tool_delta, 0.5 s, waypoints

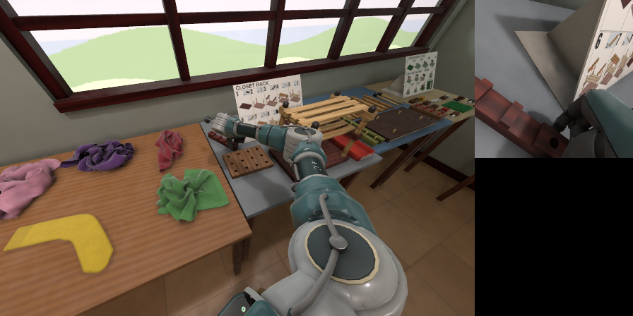R -17 550 652, -2 100 1, 58 0 81, 15, tips 16 26 124, 16 66 125, 6 45 63, -10 42 56, -22 42 51. Base. Camera 570, 0 70 71, 100 0 0

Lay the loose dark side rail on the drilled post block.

R493501500500495493486t500507498i501493498m500499501r499500501l500500500 B500500500
